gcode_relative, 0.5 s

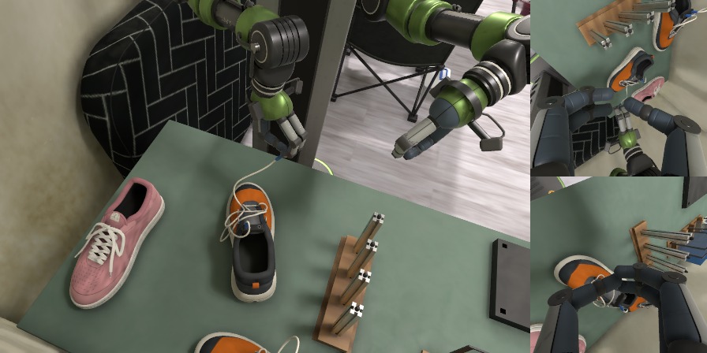R 347 42 192, 31 43 -85, 39 76 53, 0, tips 0 -5 129, 12 3 130, -12 5 131. L 396 225 313, 22 -44 -87, 72 -53 45, 12, tips 0 15 130, 12 -14 131, -12 -14 131. Base. Camera 810 71 790, -55 -8 -83, -22 98 4

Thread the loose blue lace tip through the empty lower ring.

T1 G91 G1 X-17.5 Y21.0 Z-93.2 A-14.8 B4.1 C25.0 S0.0
T2 G91 G1 X0.0 Y0.3 Z-0.1
